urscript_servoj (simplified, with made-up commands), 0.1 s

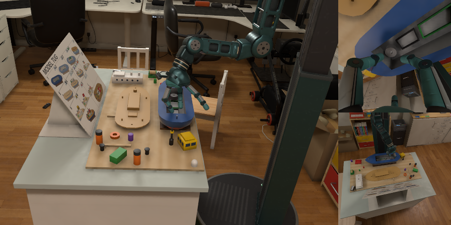R joints -28 -3 100 20 -65 166, 340 204 89, -18 10 -98, -73 -68 6, 101, tips 0 -37 152, 22 12 153, -99 57 134. Torso joints 808. Base. Camera 105 1292 716, 21 -84 -51, -96 -28 6
servoj([-0.4843, -0.0462, 1.7474, 0.3435, -1.1324, 2.8980])
rq_move(81)
set_thumb([0.000, -0.037, 0.152])
set_index([0.022, 0.012, 0.153])
set_middle([-0.099, 0.057, 0.134])
set_torso([0.808])
set_base([0.000, 0.000, 0.0000])

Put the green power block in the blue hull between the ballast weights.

servoj([-0.4839, -0.0430, 1.8119, 0.3347, -1.1977, 2.9221])
set_thumb([0.000, -0.037, 0.153])
set_index([0.022, 0.013, 0.153])
set_base([0.000, 0.000, -0.0003])
